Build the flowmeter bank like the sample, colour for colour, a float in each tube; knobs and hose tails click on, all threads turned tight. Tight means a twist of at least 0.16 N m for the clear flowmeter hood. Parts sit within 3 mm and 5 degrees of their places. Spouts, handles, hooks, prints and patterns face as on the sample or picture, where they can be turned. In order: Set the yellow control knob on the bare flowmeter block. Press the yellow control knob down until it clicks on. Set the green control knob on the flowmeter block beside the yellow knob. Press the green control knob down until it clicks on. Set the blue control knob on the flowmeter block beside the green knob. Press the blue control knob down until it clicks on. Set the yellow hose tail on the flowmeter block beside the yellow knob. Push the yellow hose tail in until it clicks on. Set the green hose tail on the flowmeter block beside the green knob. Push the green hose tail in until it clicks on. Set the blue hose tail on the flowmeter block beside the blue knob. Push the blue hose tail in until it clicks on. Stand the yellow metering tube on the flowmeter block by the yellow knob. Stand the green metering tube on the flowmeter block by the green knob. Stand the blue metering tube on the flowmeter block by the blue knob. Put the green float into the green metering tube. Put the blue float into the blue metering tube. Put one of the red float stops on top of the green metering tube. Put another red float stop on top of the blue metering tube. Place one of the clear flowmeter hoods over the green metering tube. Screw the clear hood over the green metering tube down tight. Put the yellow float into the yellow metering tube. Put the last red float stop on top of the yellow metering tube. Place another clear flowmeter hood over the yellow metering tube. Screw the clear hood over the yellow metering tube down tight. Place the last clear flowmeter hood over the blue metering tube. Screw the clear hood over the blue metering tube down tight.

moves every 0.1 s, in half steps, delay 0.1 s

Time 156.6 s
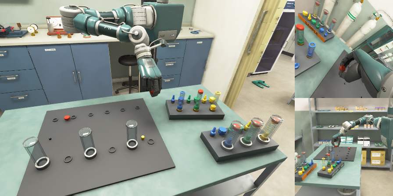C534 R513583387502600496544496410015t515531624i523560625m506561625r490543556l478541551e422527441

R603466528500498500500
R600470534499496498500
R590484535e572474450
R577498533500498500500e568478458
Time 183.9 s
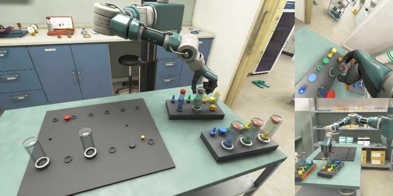C534 R564588397500600500598500522042t515518624i523576625m506575625r490540566l478540559e464522413

R501500502500396500500
R501498504500390500500
R501498504498388501500e606508489
R501498504498390501500e614492493
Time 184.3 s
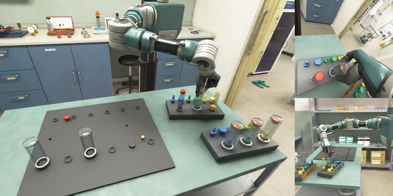C534 R564588397500600501557499582042t515518624i523576625m506575625r490540566l478540559e478533410

R501498504498390501500e611488503
R501496502498388501500
R501498502496388501500e597482511
R501502502497394503500
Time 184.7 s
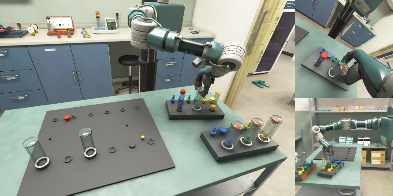C534 R564588397502600501481499598042t515518624i523576625m506575625r490540566l478540559e499532409

R501496502496406501500
R501496502496428501500
R498498501496462501500
Re519464506
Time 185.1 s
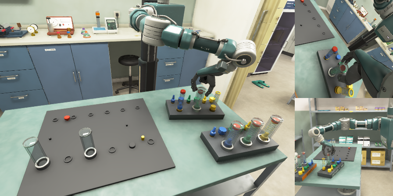C534 R565588398501600501429500570042t515518624i523576625m506575625r490540566l478540559e510530412

Re515466506
Re515466506
Re515466506
Re513466506
Rt500504500i500495500m500495500
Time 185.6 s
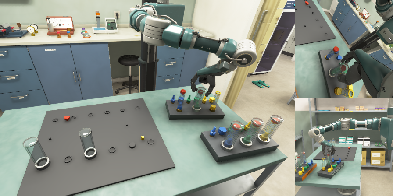C534 R564588397500600500428500570042t515518624i523576625m506575625r490540566l478540559e511530412

R501496502500502500500
R499500504500504500500t500504500i500495500m500495500
R499500503500506500500t500503500i500495500m500495500
R501500504500506500500t500499500i500495500m500495500
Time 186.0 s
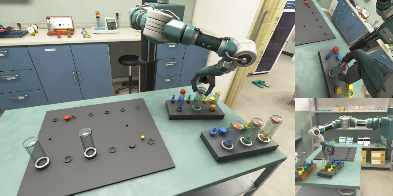C534 R564588397500600500429500570034t515522624i523571625m506570625r490540566l478540559e512525412

Ri500495500m499500500
R501498504500514500500t501503500i500499500m500498500
R501500502500538500500t501512498i499495498m500494498r500501498l501500499
R501500502500564500500t502516497i499493498m500492497r500500497l501500497
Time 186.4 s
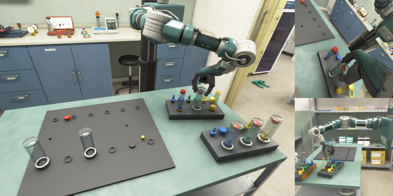C534 R564588397500600500433500574032t514521624i524567626m506569626r490540566l478540559e511526412

R501500502500588500500r500500497e450510490
R501498502500604500500t502515497i499492498m500492497r500500497l500500498
R499498503500610500500t502516496r500500497l500500498e415500487
R499498503500610500500t503518495i498490497m499491496r500500497l500500498
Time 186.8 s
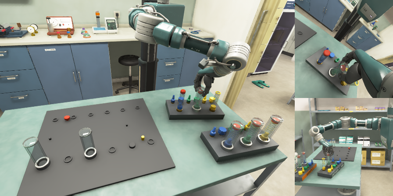C534 R564588397500600500485500599029t514524624i524567625m506568625r490540562l479540556e501528410

R499498503500610500500t503519495m499490496r500500497l501501498e398494497
R501498502499610498500r500500497l500501498
R501498502499610498500r499501498l500501498e400480511
R501498502499608498500i499489497r499501498l500501498
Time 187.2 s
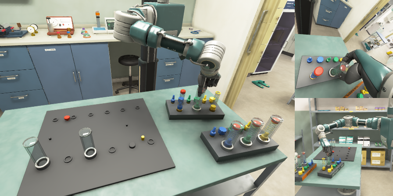C534 R564588397499600500560500580028t514524624i524567625m506567625r491540559l479540553e481526409

R501498504499600498500e428460518
R501496504499592498500
R501498504497576499500r500502499e476440517
R501498504498562501500
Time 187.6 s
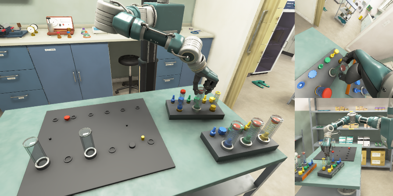C534 R564588397500600501598500521028t514524624i524567625m506567625r490541557l479541552e466518413

R501496504500554500500
R501498504500554500500
R500498506500554500500e511464507
R500498506500554500500e497504499
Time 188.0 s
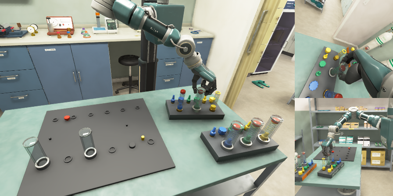C534 R564588397500600500598500479028t514524624i524567625m506567625r490543556l479541551e467505416

R499498504500556500500e493532492
R499498504500558500500t505519495i498490497l500500499e496546489
R501498504500576500500e509562482
R501498504500598500500
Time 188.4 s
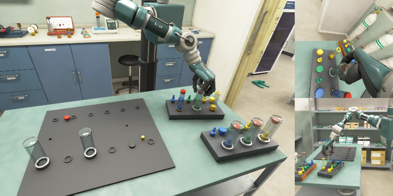C534 R564588397500600500582500443028t513524624i524567625m506568625r490543556l478542551e467509415

R501498504500610500500
R501498504500612500500
R501498504500612500500
R501498504501612502500e604500496
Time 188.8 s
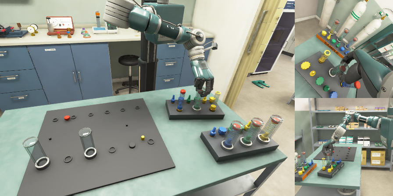C534 R564588397501600500524500403028t514524624i524567625m506568625r490543556l478541551e479515411

R501498504501612502500e604500503
R501498504501612502500
R500500506503612501500e584502512
R500500506503610503500e586468524
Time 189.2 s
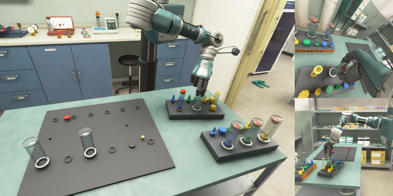C534 R564588397501600499448500415028t514524624i524567625m506568625r490543556l478541550e498516411

R500498506503600503500e576466525
R502498506503588501500
R502498506502556499500
hold
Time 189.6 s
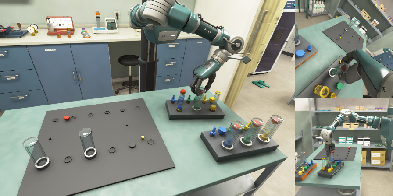C534 R564588397500600499405500469028t514524624i524567625m506568625r490543556l478541550e512512414

hold
Rt504515497i498491498m500492498
R502498506503498501500t501506499i499497499m500497499
R501498504502496499500t499500500i500501500m500501500
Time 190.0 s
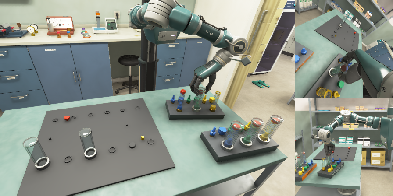C534 R564588397500600500402500478028t515524624i524567625m506568625r490543556l478541550e513513414

R501500504500490500500t499499500
R501498504500472500500t499498500i500501500m500501500
R501498504500448500500t500497500i500501500m500502500e485478501
R501498502500420500500t500495500i500505500m500505500r500500501l500500501
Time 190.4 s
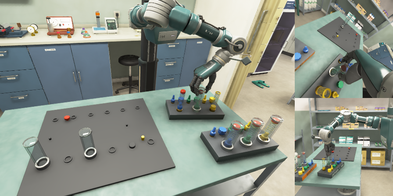C534 R564588397500600500405500469033t514523624i524570625m505570625r490543556l478541550e512512414

R501500502498400501500t500497500i500505500m501505500r500500503l501498503
R499500504498392501500r500499504l500499504e437474494
R499498504500392500500t501499500r500498506l501498504
R499498504500392500500r500498505l500499505e416482495
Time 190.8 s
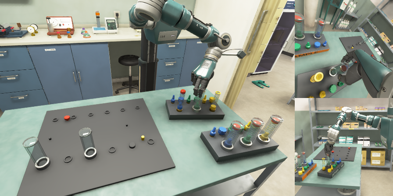C534 R564588397500600500444500417042t514519624i524575626m506575625r490542559l478540553e503506414

R501498504499390498500r500501503
R501498504499390498500r500500502l500500503e399496501
R501500502500390500500r500500502
R501500502498392501500e412506509
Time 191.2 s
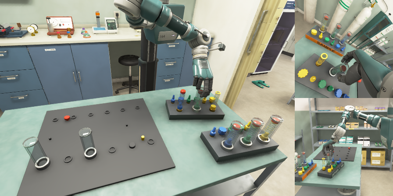C534 R564588397500600500519500402043t515518624i524576626m506576625r490541564l478539558e484504413

R501500502500398500500r500499501
R501498502499416498500e458484514
R500498500501434497500
R501498502500446500500
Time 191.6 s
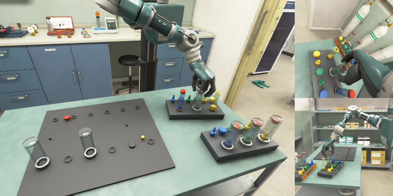C534 R564588398499600500579500439043t515518624i524576626m506576625r490540566l478539559e470503415

R502498499500450500500
R502500499500448500500e478542491
R500500500499446498500e467580484
R496500501500444500500e467598484
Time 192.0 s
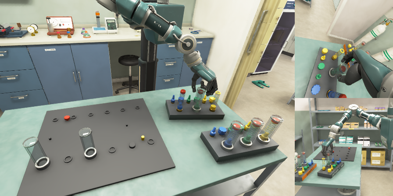C534 R565588397500600500596500473043t515518624i524576626m506576625r490540566l478539559e468504416

R499498503500442500500
R501500504500432500500
R501500504497420499500
R501500504498408501500
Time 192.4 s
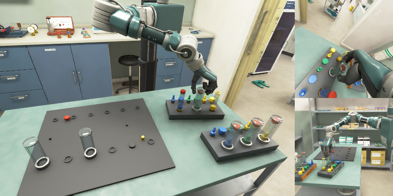C534 R564588397500600501599500515043t515518624i524576626m506576625r490540566l478539559e465520413

R501500502500400500500
R501500504500392500500e594528483
R501500504500390500500
R501500504498388501500e610506494
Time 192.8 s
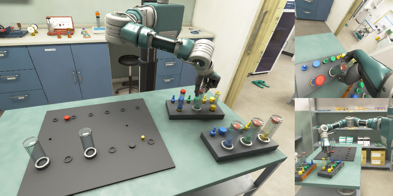C534 R564588397500600501566500575043t515518624i524576626m506576625r490540566l478539559e478529410

R501502504498388501500
R501498502498390501500e606498508
R499500503497390503500
R499498503496394501500e579486515
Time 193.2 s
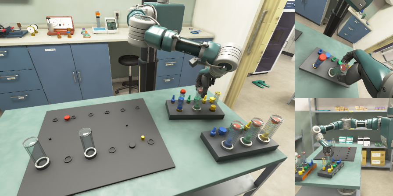C534 R565588397501600501493499600043t515518624i524576626m506576625r490540566l478539559e499530409

R501498502496402501500e564482514
R500498500497424503500e548468516
R499500503499458503500
hold
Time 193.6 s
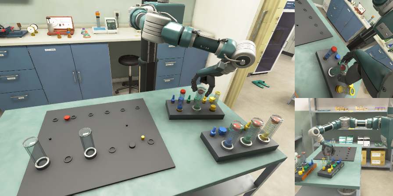C534 R565588397501600501432500573043t515518624i524576626m506576625r490540566l478539559e512526412

hold
hold
hold
R503498503498502501500t500501500i500498500m500498500
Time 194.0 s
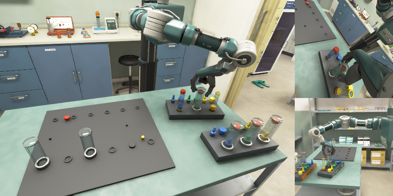C534 R564588397500600501428499569043t515518624i524576626m506576625r490540566l478539559e512525412

R501498504498504501500t500505500i500495500m500495500
R501498504500506500500i500495500m500495500
R499500503500506500500t500504500i500494500m500495500
Rt500504500i500494500m500495500
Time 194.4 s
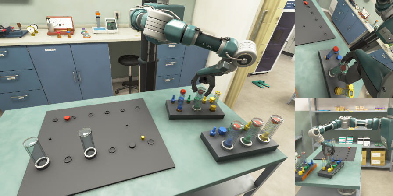C534 R564588397500600500429500571035t515522624i524571626m506571625r490540566l478539559e512525412

R501500504500508500500t500499500i500494500m500495500
R501500504500528500500t500503499i500498499m500498499
R501500502500554500500t501512498i499495499m500495498r500500498l501500499
R501500502499580498500t502520495i498492497m500492496r500500497l501500497e460506488
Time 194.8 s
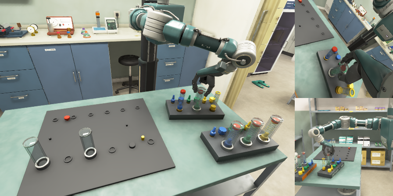C534 R564588397500600500437499577031t515522624i524567626m506568626r490540566l478539559e511526412

R501498502500598500500t503522494i498490497m499491496r500500497
R499498503500608500500i498488496m499489496r500500497l501501497
R499498504500610500500i498488497r500500497e405504488
R499498504499610498500r500500497l500501498e395490496
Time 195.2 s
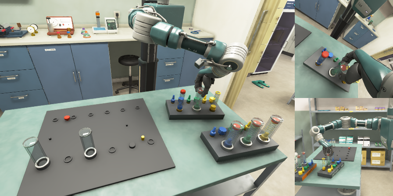C534 R564588397500600500497500600028t514525624i524567625m506568625r490540562l479539556e499527410

R501498504499610498500r500500497l500500498
R501498502499610498500e397488508
R501498502500610500500m500490497r500501498l500501498
R501498504499604498500e424460518
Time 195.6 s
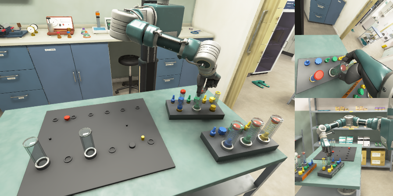C534 R564588397500600500569500573028t514525624i524567625m506568625r490540559l479540553e478525410

R501498504499598498500
R501496504499584498500r499501499l500501499
R501498504500568500500e493436515
R501498504498556501500
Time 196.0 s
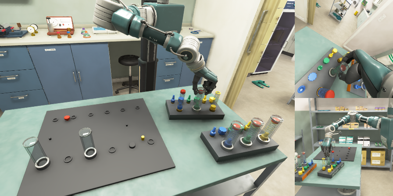C534 R564588397500600501599500512028t514525624i524567625m506568625r490541557l478541552e466515413

R502498506498554501500r500501499
R502498506500552500500e529434516
R502498506500550500500e520466508
R502498506500550500500e501504497
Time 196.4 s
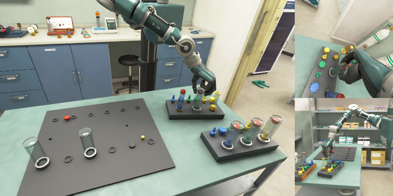C534 R564588397500600500596500473028t514525624i524567625m506568625r490542556l478542551e470500417

R501498504500550500500e490534489
R501498504500556500500t505521495m500489496r500501499e490552484
R501498504500576500500e508556480
R501498504502598499500
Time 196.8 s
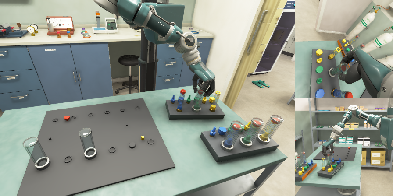C534 R564588397500600500580500441028t513525624i524567625m506568625r490542556l478542551e469504415

R501498504502610499500e577512484
R501498504501612502500
R501498504501612502500e604502494
R501498504501612502500
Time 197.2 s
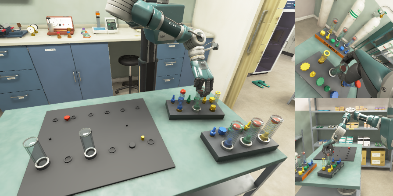C534 R564588397501600500521500402028t514525624i524567626m506568625r490543556l478542551e482508412

R501498504501612502500e596510503
R501500504501612502500e589510508
R502498506501612502500
R500500506503610501500e568524508
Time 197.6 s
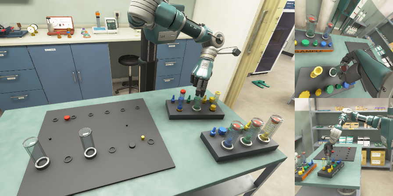C534 R564588397501600499445500416028t514524624i524567625m506567625r490543556l478542551e501510412

R499500504504600501500e557510512
R502500506503582501500t505521494
R502498506503550501500
hold
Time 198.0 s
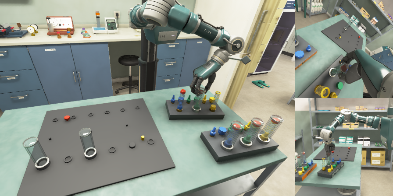C534 R564588397500600499404500471028t514525624i524567626m506568625r490543556l478542551e513512414

hold
Rt505520494m500490496
R502500506503498501500t502510498i499494499m500495499
R502500506503496501500t499500500i500501500m500500501
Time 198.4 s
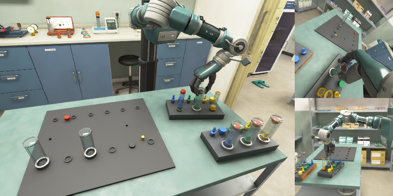C534 R564588397500600499402500479028t515525624i524567626m506568625r490543556l478542551e513513414

R502498506502496499500t500499500m500501500
R501500504502492499500t500498500i500501500m500501500
R501500504500472500500t500498500i500501500m500502499
R501500504500448500500t500497500i500503500m500503500e483480499
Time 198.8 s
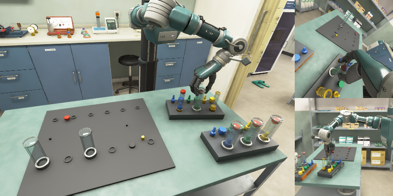C534 R564588397500600500403500476032t515523624i524569626m506569626r490543556l478542551e513513414

R501498504500422500500t500495500i500507500m500506500r500499502l500500502
R499498504500404500500t500497500m501505500r500498506l501498505
R499498504500396500500i499503500r500499505l500499503e441472495
R499498504500394500500m500500499l500498505
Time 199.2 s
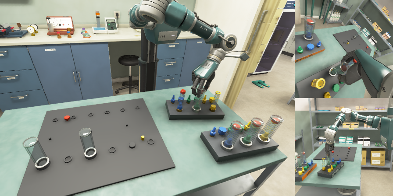C534 R565588397500600500428500431042t514518624i524576626m506575626r490542558l478541553e507508414

R501498504498394501500t501500500r500498503e420480495
R501498504498394501500r500498504l501499503
R501498504500394500500i500499499l501500502e407496500
R499500504500394500500r500500502
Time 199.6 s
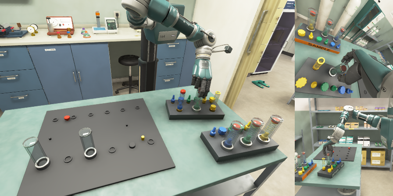C534 R564588397499600500496500400043t515518624i523576626m506575625r490540563l478539558e491504413

R499500503499394498500r500501501e403506508
R501498502499398498500r500501501
R501498502499414498500e449488513
R503500501500430500500
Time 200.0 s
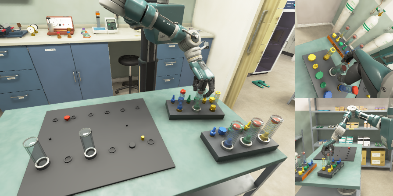C534 R564588398499600500566500425042t515518624i523575625m506575625r490540566l479539559e473504415

R503500501500440500500
R502498499500444500500
R499498498499448498500e477532495
R500498500499448498500e468568488
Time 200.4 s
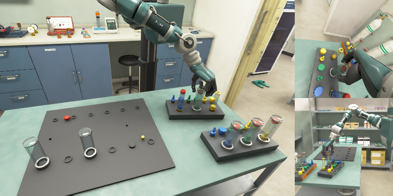C534 R564588398499600500593501462042t515518624i523575625m506575625r490540566l479539560e470501416

R499500503500448500500e470586485
R499498503500442500500e480592486
R499500504498430501500e493606485
R499502503498416501500
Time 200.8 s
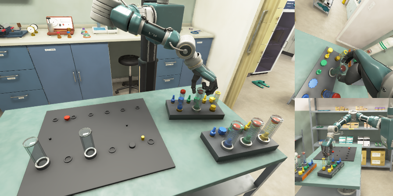C534 R564588397500600500600500499042t515518624i523575625m506575625r490540566l479539560e464516414

R499502503500406500500
R503498503500398500500
R504498505500402500500
R501498504500412500500
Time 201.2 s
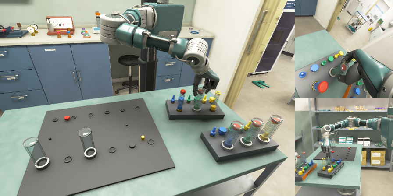C534 R564588397500600500580500560042t515518624i523575625m506575625r490540566l479539560e472531410

R499498503498442501500
R499500503498476501500
hold
hold
